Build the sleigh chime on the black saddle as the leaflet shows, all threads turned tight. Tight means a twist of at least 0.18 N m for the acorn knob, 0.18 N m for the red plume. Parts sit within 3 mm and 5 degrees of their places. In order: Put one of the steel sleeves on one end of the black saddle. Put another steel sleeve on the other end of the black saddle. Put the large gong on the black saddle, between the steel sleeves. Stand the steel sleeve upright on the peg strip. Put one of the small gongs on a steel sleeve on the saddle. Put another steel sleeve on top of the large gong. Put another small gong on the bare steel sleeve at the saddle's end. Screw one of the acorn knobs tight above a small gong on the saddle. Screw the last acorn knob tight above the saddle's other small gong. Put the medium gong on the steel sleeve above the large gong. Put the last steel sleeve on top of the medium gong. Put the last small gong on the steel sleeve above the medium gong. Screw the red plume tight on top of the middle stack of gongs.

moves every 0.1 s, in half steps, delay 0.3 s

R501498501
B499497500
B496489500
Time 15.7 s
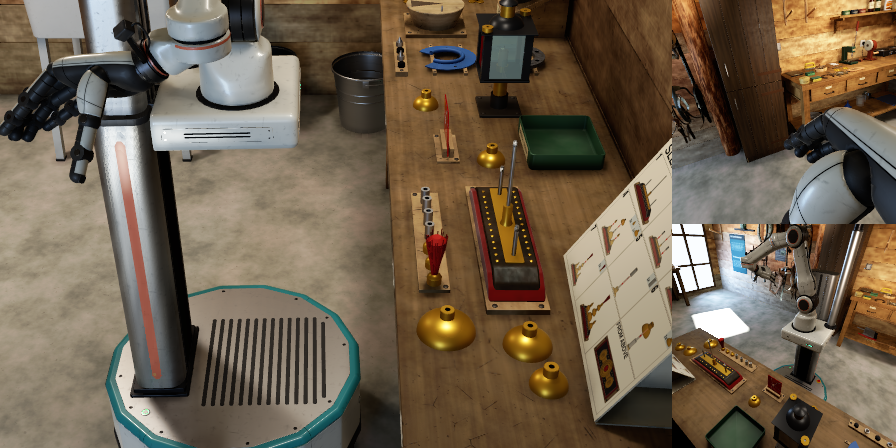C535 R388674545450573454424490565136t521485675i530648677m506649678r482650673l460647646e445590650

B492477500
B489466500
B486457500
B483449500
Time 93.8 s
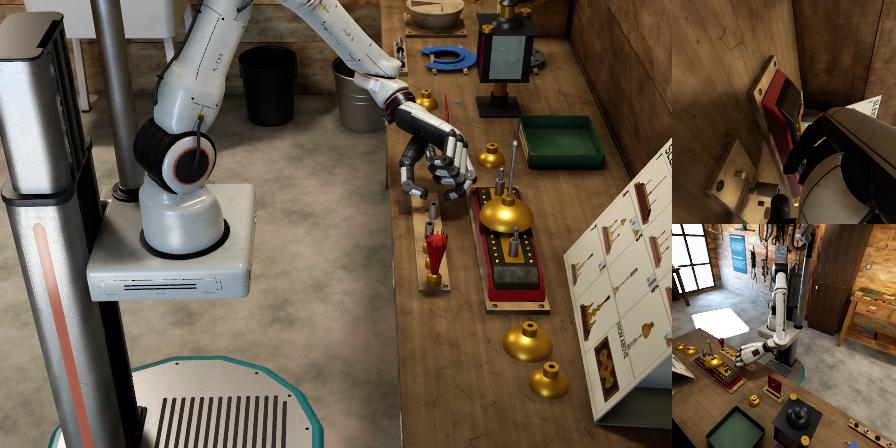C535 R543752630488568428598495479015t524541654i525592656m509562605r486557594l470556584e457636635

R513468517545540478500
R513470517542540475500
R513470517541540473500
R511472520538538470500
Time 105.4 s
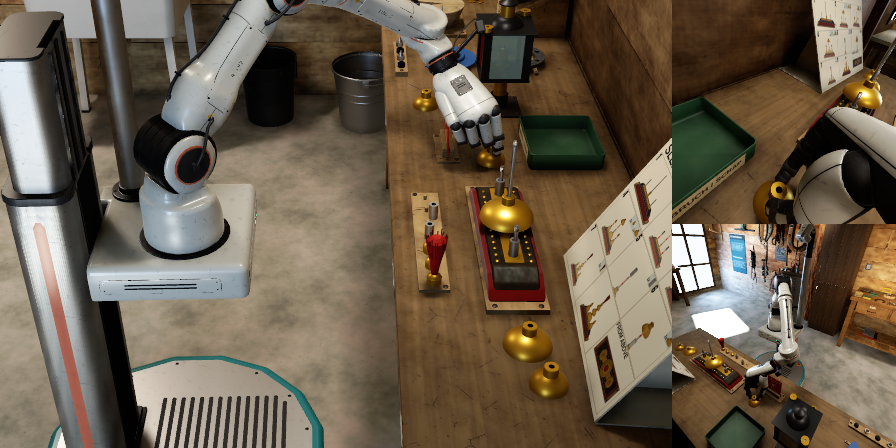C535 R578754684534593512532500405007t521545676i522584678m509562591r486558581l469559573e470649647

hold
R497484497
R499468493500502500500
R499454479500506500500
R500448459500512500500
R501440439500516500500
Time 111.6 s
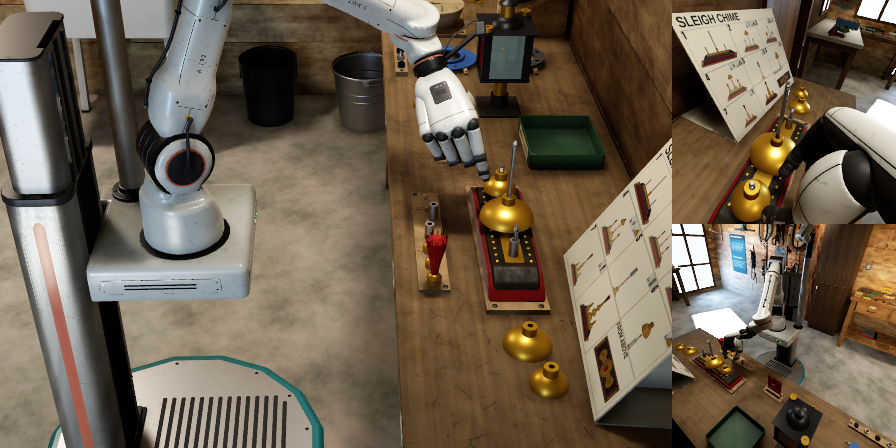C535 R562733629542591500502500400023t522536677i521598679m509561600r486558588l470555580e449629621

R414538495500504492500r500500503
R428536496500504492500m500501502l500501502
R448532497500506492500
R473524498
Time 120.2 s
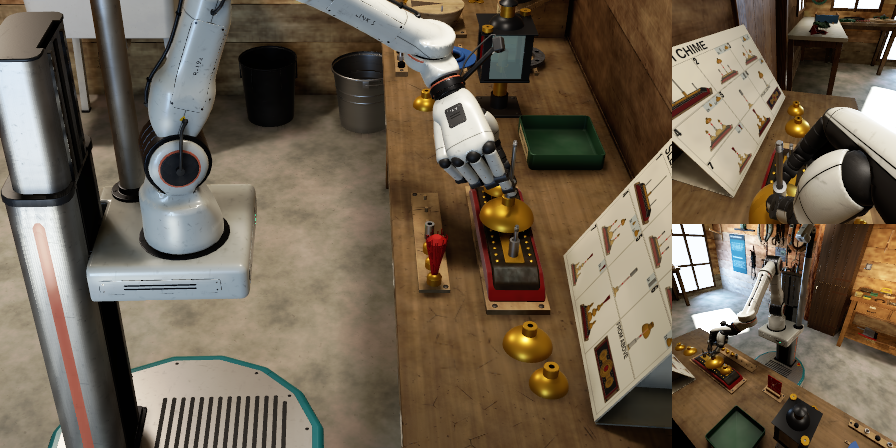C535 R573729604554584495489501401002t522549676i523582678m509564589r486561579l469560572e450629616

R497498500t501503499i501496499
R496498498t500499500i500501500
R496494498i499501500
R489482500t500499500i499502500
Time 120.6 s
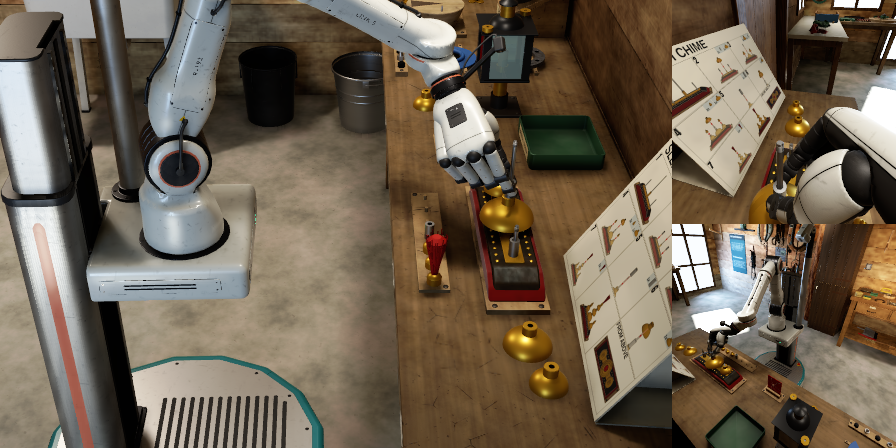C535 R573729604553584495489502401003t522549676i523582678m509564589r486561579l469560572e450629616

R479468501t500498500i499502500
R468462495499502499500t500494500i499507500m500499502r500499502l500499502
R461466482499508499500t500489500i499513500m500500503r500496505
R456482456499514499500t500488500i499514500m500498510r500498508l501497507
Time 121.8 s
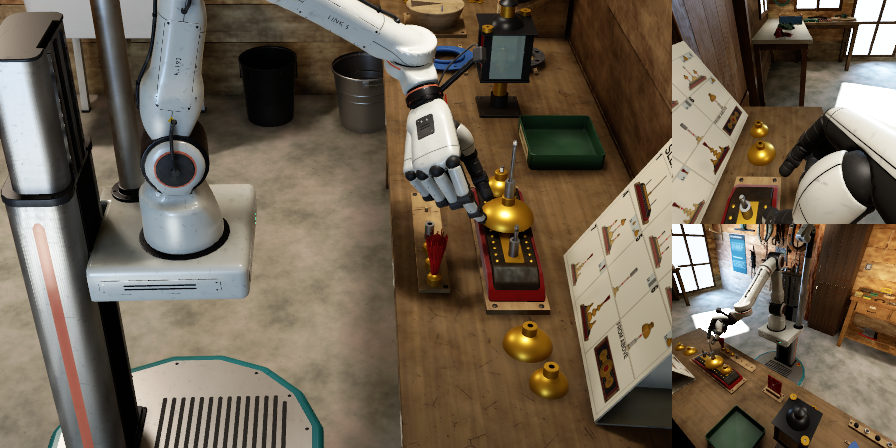C535 R556725580554583484470502405027t521533676i521601678m509561604r486557590l470555583e438625610

R505532397497518497500
R512532399497518497500
R518534402496518498500
R525532403496520498500
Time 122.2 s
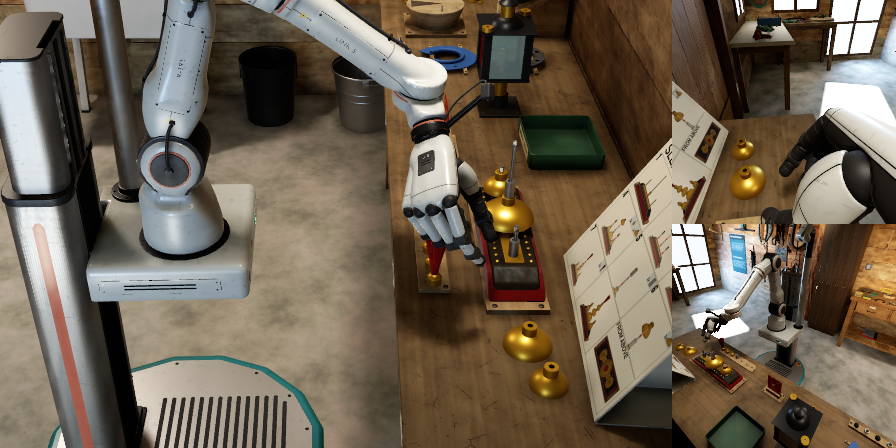C535 R555732558553582477459501409027t521533676i521601678m509562605r486557594l469555585e444627607

R532534405497522497500
R539534415497520497500
R541534429496516498500
R536528450496512498500
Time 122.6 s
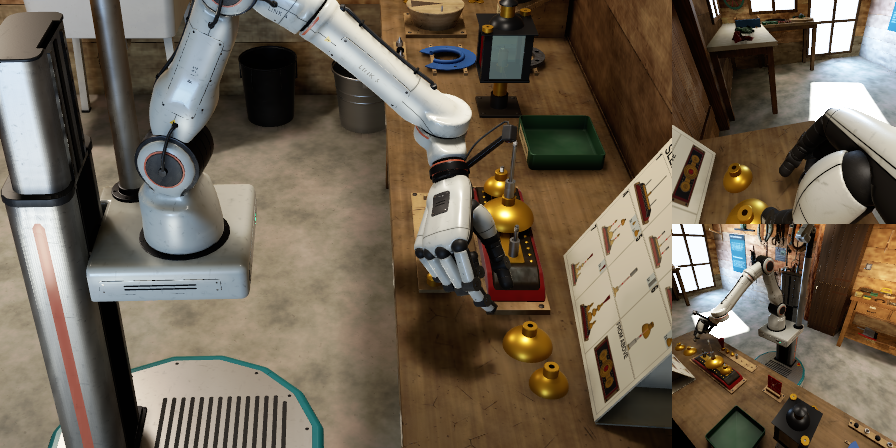C535 R559739536550581469447500415027t521533676i521601678m509562605r486557594l469555585e457631602

R527520470
R513508488497502497500
hold
R501498501
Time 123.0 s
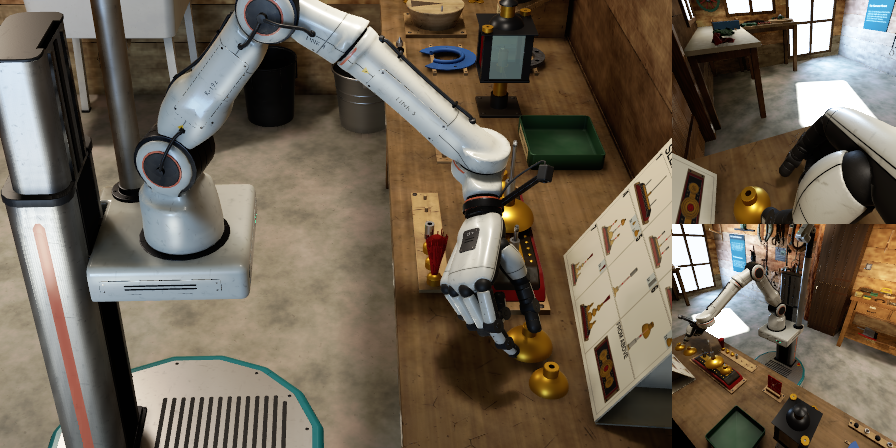C535 R567746520546580462437500422027t521533676i521601678m509562605r486557594l469555585e471640595

hold
R501502499t500502500i500497500
R513512491t500504500i500494500
R525524480
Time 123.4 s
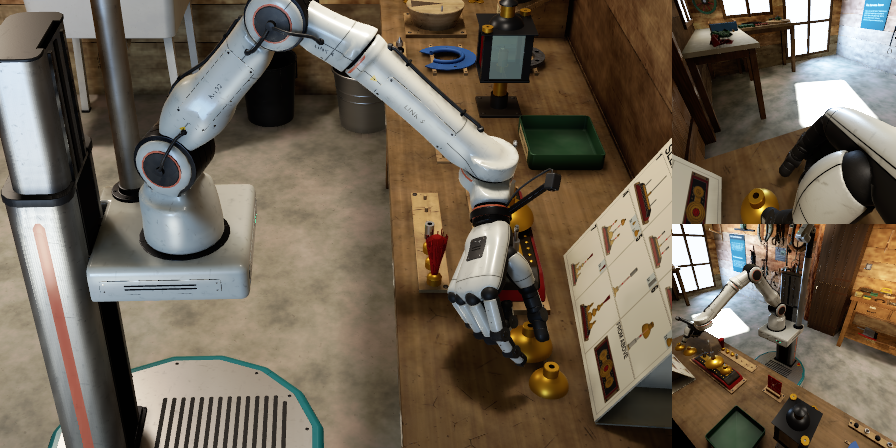C535 R568747518547579461436500423027t521533676i521601678m509562605r486557594l469555585e474642594

R528528477t500504501i500494500
R525524480i500494500
R516514485t500504500i500494500
R506508492t500506500i500494500
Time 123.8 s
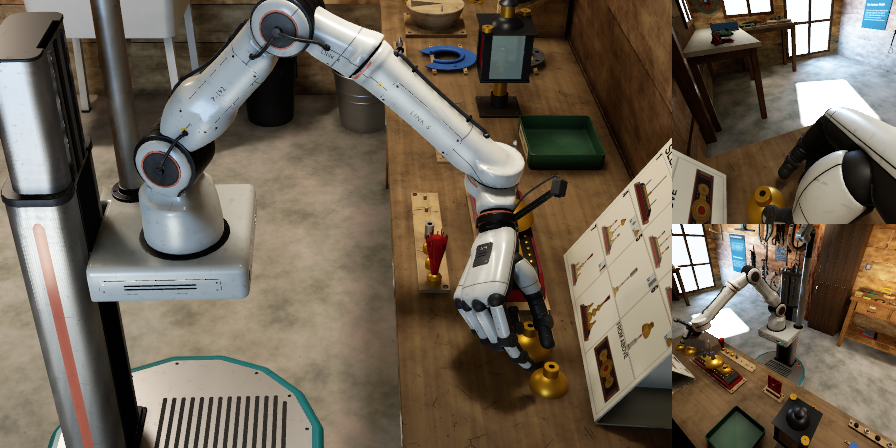C535 R572750516547579461436500423022t521536676i521596678m509562605r486557594l469555585e477645592

R501502499t500506500i501494500
R500498500t500505500i501494500
Rt500500499i501494500
R497496500t500505498i500495498r500500499l501500499
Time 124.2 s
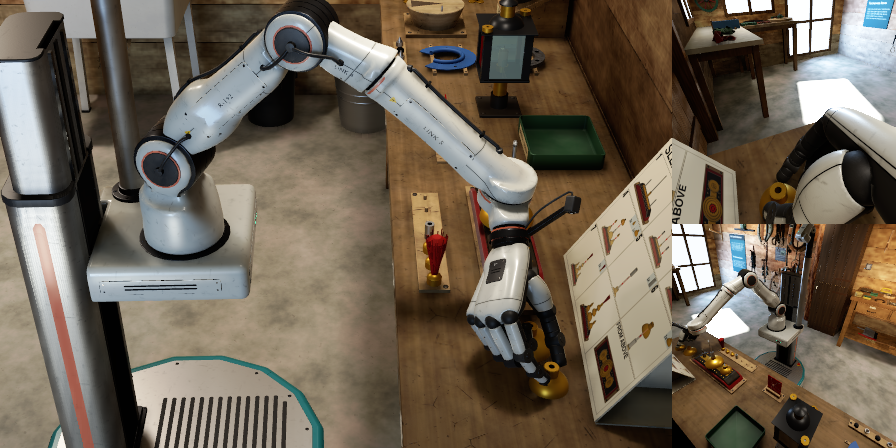C535 R576754513547579461436500423013t522541677i522589678m509562605r486557594l469555585e481649590

R499494501t501511497i501491496m500500497r500500496l501501497
Rt502518495i502487495m500500495l501501496
R499494501t502517496r500500496l501501496
Ri502486496m500500495r500500496l501501496
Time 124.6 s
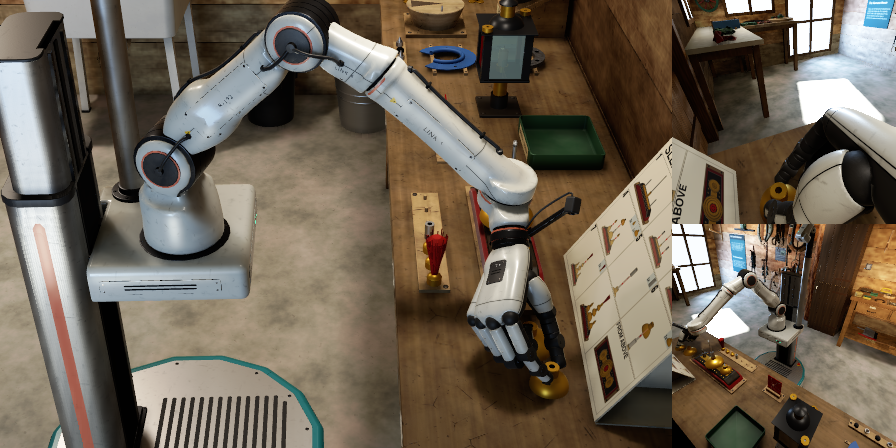C535 R576755512547579461436500423009t521543677i523584679m509562605r486557594l470555585e481649590

Rt501515496m500500496r500500496
Rt501514496i502485495m500500496r500501496l500500497
Rm500500496r500501496l500500497
hold
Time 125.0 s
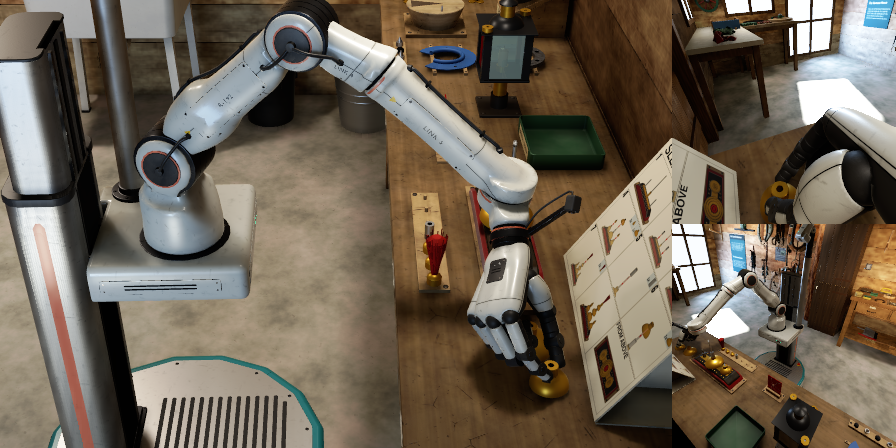C535 R576754513547579461436500423006t522546676i522584678m509562600r486557588l470557580e481649590

Rm500500496r499501496l500501497
R499496501
Rm500501496r499501497l500501498
hold
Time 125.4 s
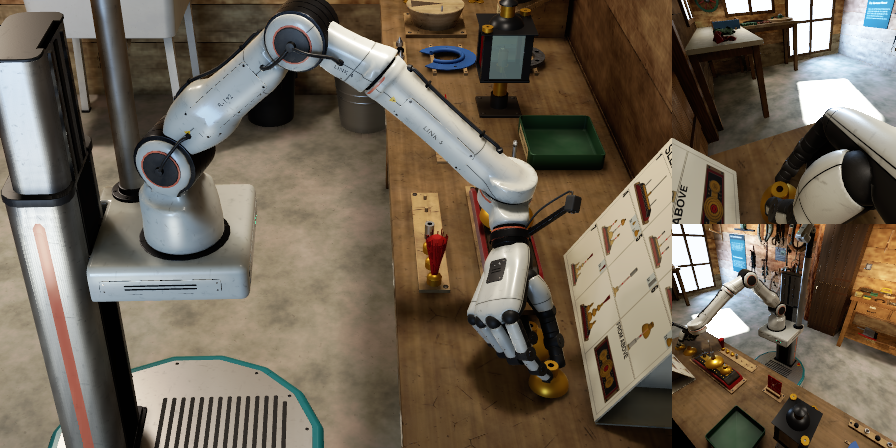C535 R576754513547579461436500423007t521546676i522584678m509563595r486558583l470557576e481649590

Rm500501498r500502499l500501499
hold
R499488501
R497472503
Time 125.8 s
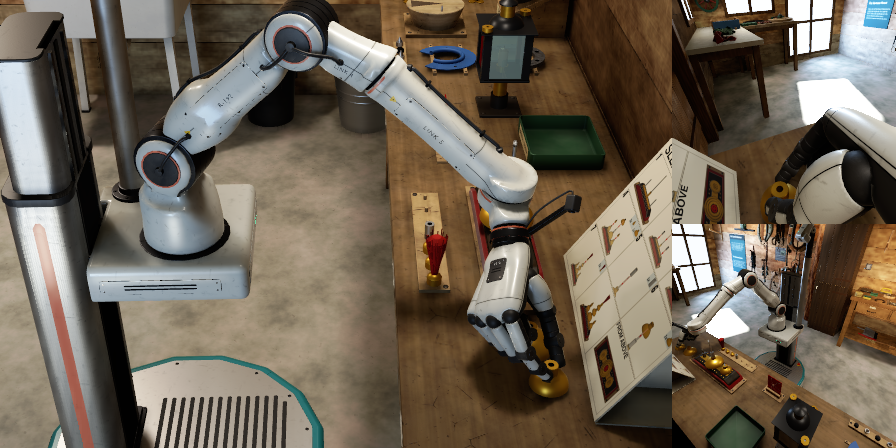C535 R576754513547579461436500423007t521546676i522584678m509564590r486559580l469559573e481649590

R494450514500496500500
R489436532500490500500
R487426553499484501500
R483430570499482501500
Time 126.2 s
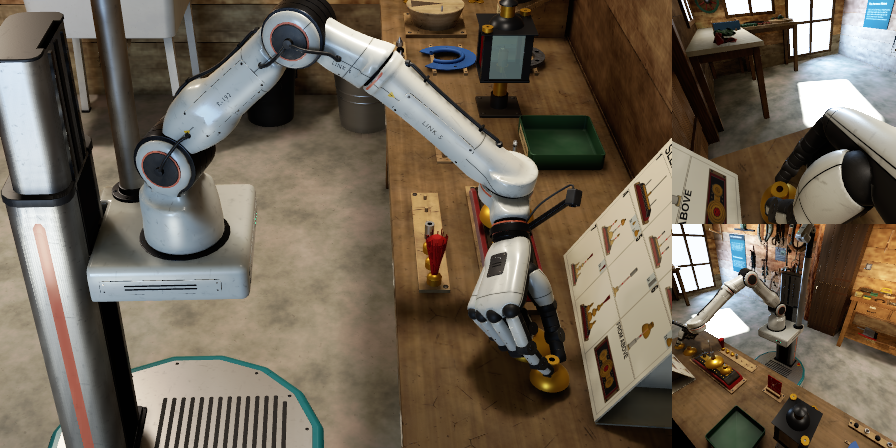C535 R576750513547579461437500423007t521546676i522584678m509564590r486560580l469559573e480648591

R481438580500482503500
R480444584501484501500
R480446590501486501500
R481452591500486503500
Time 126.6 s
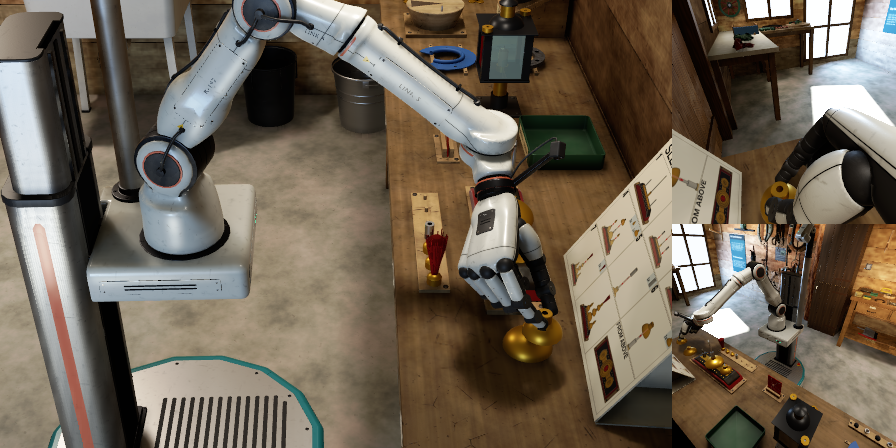C535 R573735526551579466446499416007t521546676i522584678m509564590r486560580l469559573e469638597

R485458596499484501500
R488464599500482500500
R494476596501484501500
R500490588501490501500
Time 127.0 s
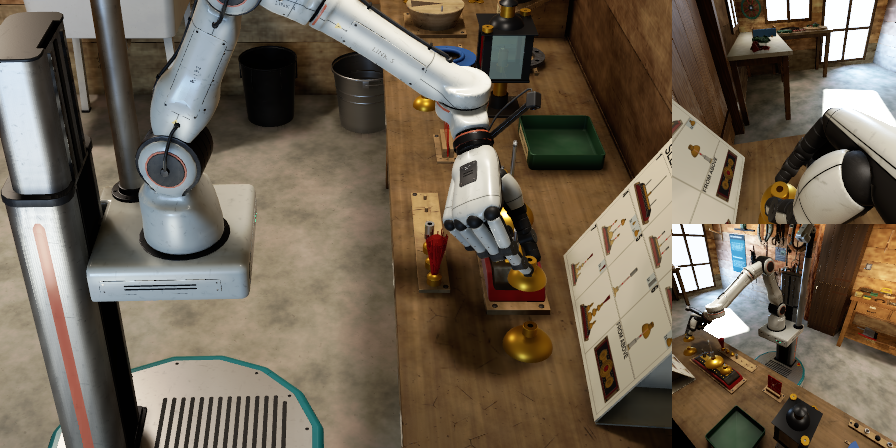C535 R570726543553580471455498411007t521546676i522584678m509564590r486560580l469559573e456631604

R503500574501492501500
R502504552
R500504527
R501502510
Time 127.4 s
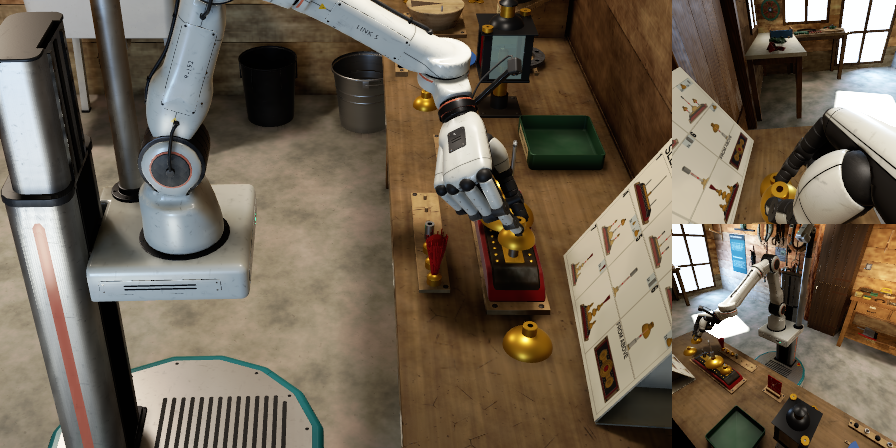C535 R569721565556580477465497406007t521545676i522584678m509564590r486560580l469559573e448628609

hold
hold
hold
hold
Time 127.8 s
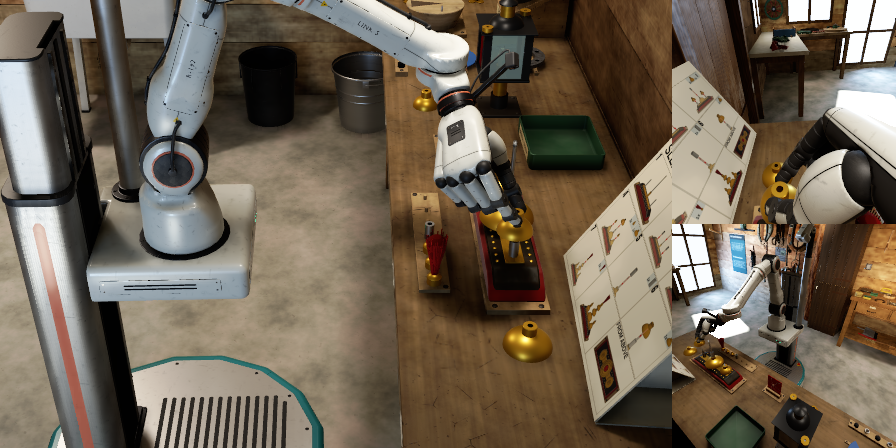C535 R569721571556580477466497406007t521545676i522584678m509564590r486560580l469559573e449628610

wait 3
R505504523
R511510547501500499500
R512518546
R507524529503500500500
R504524513
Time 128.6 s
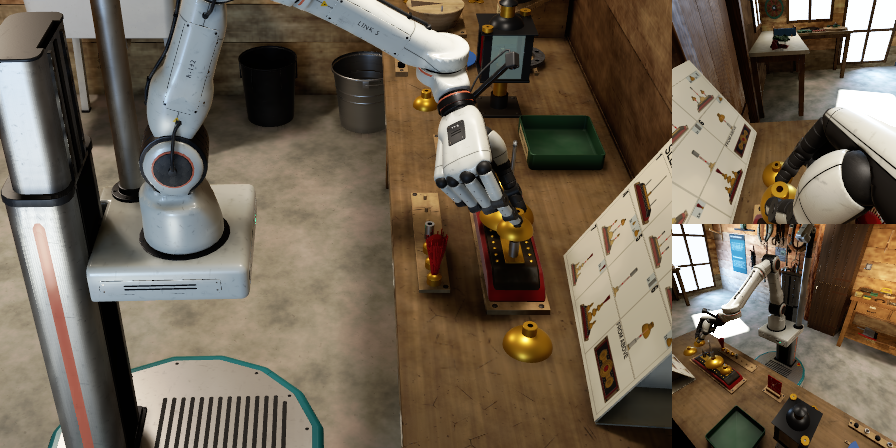C535 R570722572556580478466498406007t521545676i522584678m509564590r486560580l469559573e449628611

R500520506
R499512501
R497508500
R497506500
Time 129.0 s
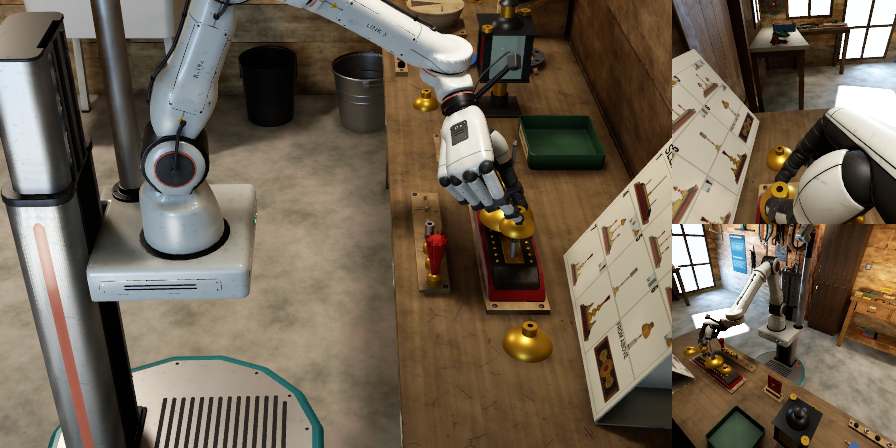C535 R572727580556580479466499406007t521545676i522584678m509564590r486560580l469559573e454630613

R497506500
R497508500
R497508500
R499506499
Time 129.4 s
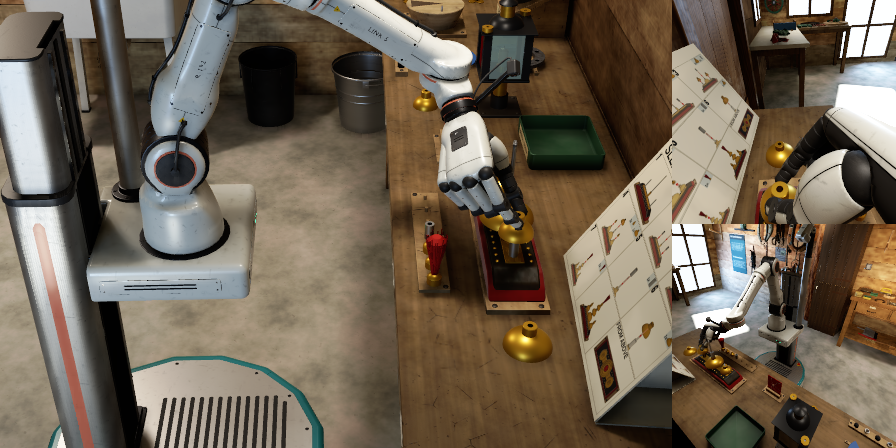C535 R572729580556580479466499406007t521545676i522584678m509564589r486560580l469559573e455630613

R499500499
hold
hold
R497512500
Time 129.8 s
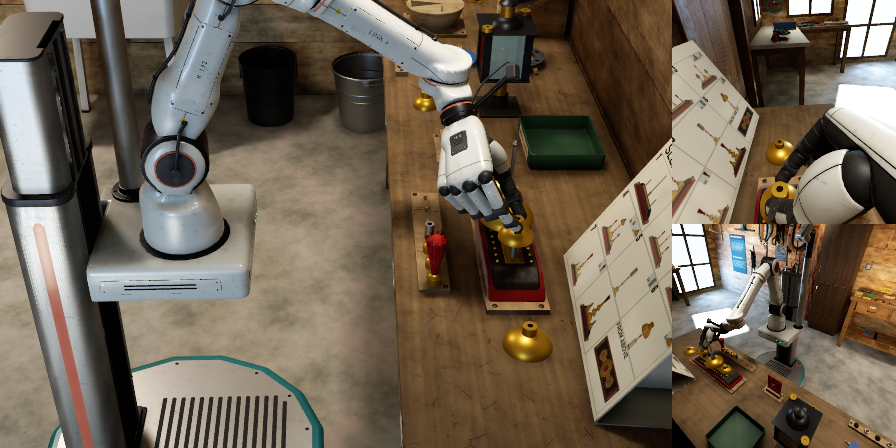C535 R572731580556580479466499406007t521546676i522584678m509564589r486560580l469559573e455631613

R497528500
R497532500
R497534500
hold
R497506500
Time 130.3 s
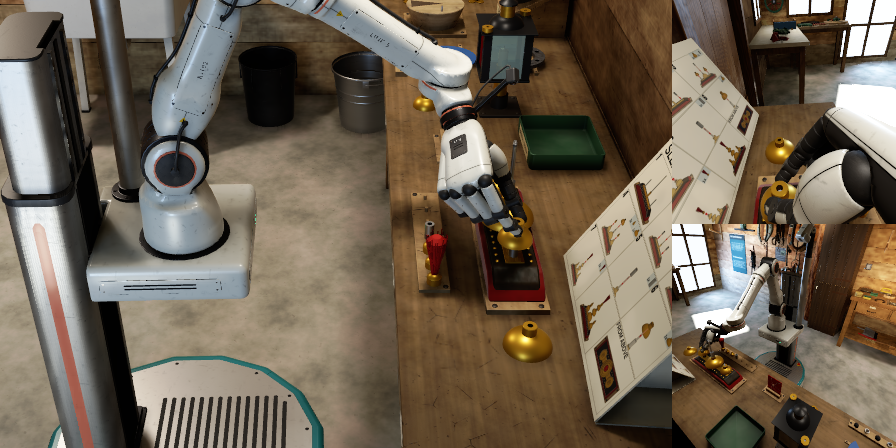C535 R572733580556580479466499406007t523546676i522584678m509564589r486560580l469559573e456631613

R496496501
hold
Rt501511497i502489497
Rt500504499i500496499
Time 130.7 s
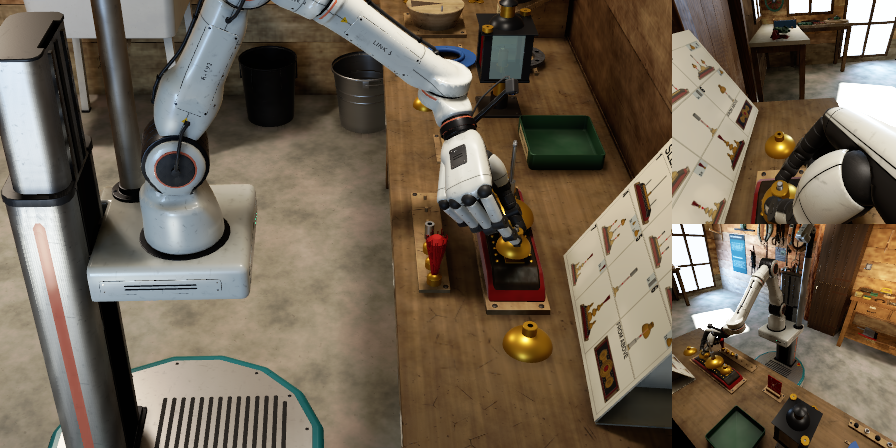C535 R572738580556580479466499406007t522546676i522584678m509564589r486560580l469559573e459632613

R496496501t500499500i500501500
R494494500t500498500
R494492500t500498500i500501500
R489486502t500498500i500502500
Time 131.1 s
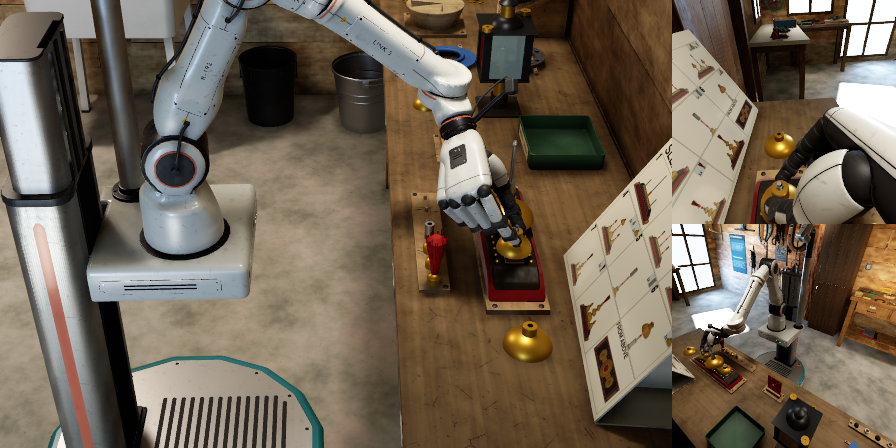C535 R572738580556580479466499406008t522545676i522585678m509564589r486560580l469559573e459632613

R481478506t500495500i499507500m500499502r500499502l500499502
R473470509t500495500i499508499m500501505r500496504l500500504
R467468511t499496500m500498509r500498508l501497507
R457476515500500497500m499499505r500499506l501499504
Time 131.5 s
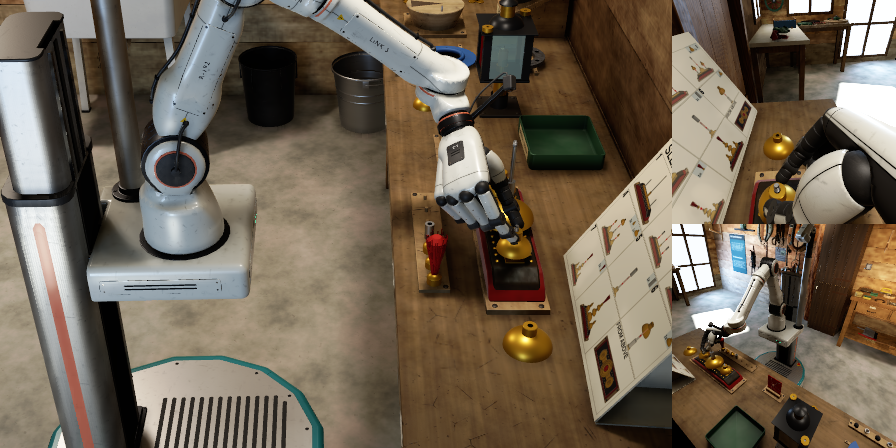C535 R570736580556580479466499406012t522542676i522588678m509564590r486560580l469559573e457631613

R450486519m499497507r500500504l501497505
R455492517m500498506r500500503l501498504
R467494511m500499505r500500503l501498504
R483496505m500501503r500500503l501500503
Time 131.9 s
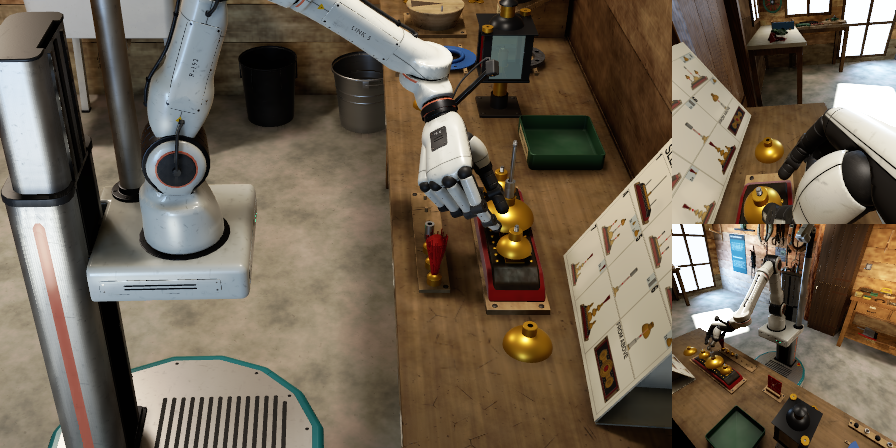C535 R563730583557579479466499406020t522538676i521595678m509562597r486557588l469557579e449628613

Rr500500503
Rm500501502
Rm500501502
R499498499501500499500r500500501
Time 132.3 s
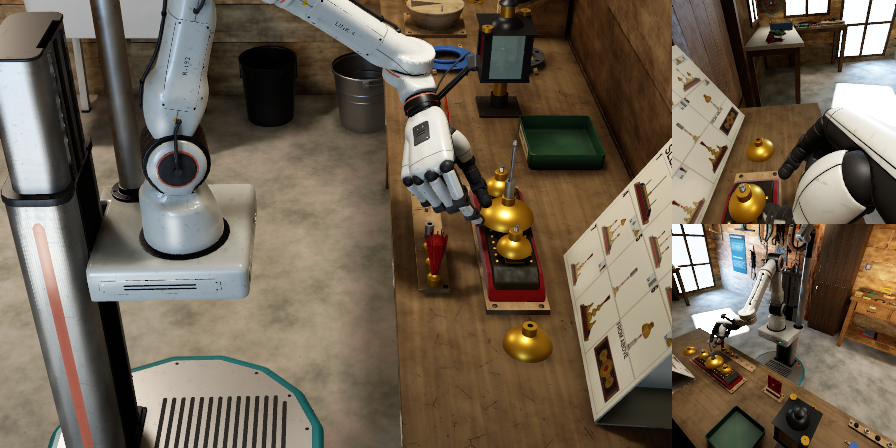C535 R557729586557579479466499406019t521538676i521596678m509560603r486557592l470555584e442626613

Rt500495501i500507502m499501506
Rt499479503i502522504m498503527
Rt500463502i507538502m498531559
Rt501460499i507538498m498576562
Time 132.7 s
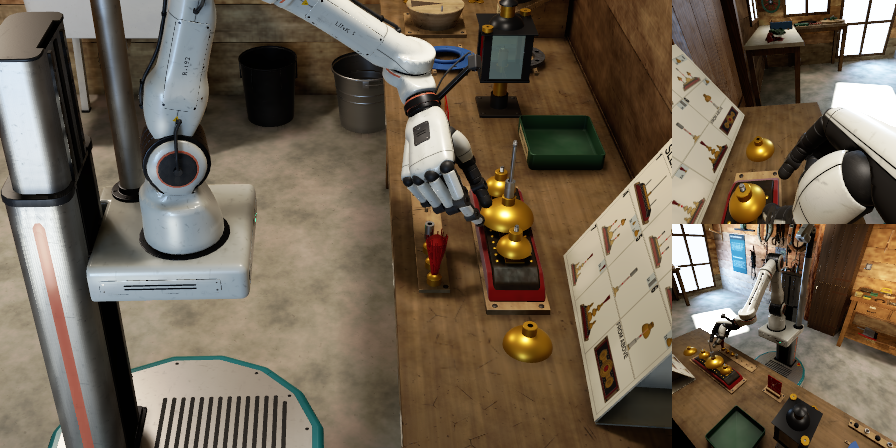C535 R557729586557579479466500406020t521537677i521596678m509561605r486557593l470555585e442626613

Rt501471496i507523497m501572538
Rt500483496i506513497m502545509
Rm502521500
hold
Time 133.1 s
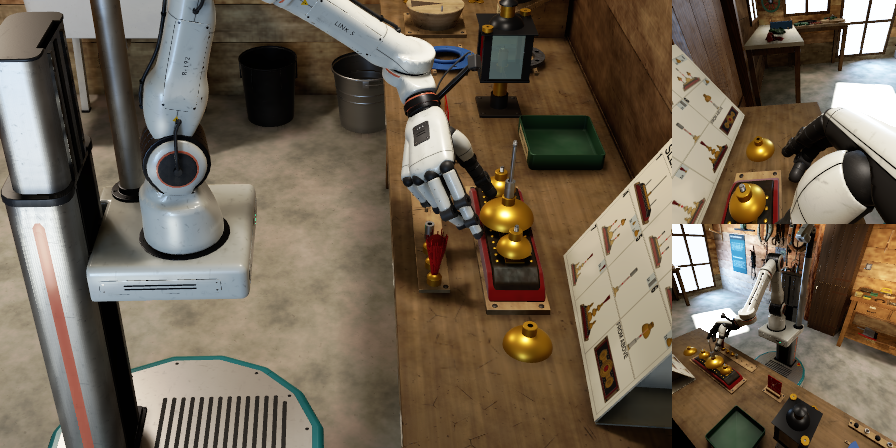C535 R557729586557579480466500406111t522496678i528640679m507616676r486557594l470555585e442626613

hold
hold
hold
hold
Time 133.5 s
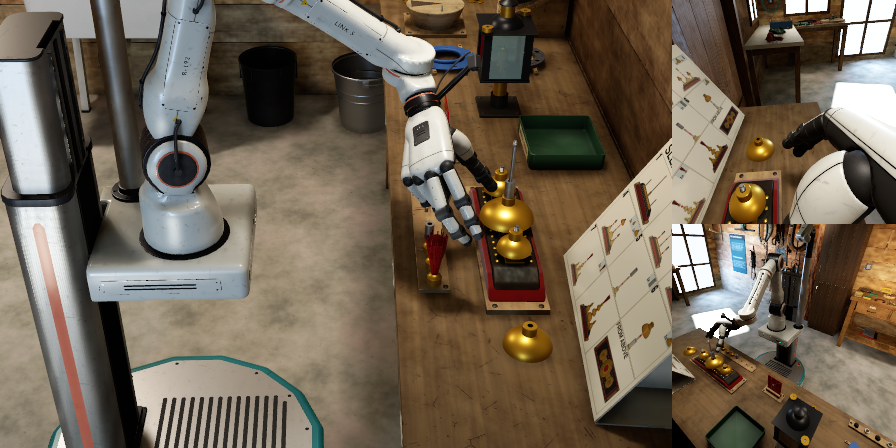C535 R557729586557579479466500406136t521484675i533648677m509649678r486557594l470555585e442626613

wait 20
R493502501504492516500t500510502i500493501m500495500
R491506503509482533500t500516502i500487501m500490500
R493506501514472544500t500515501i500487500m500488500
R494506500519466550500t500510500i500490500m500488500
R494504500522460550500t500509500i500489500m500488500
R496504498524456546500t500511500i500488500m500488500
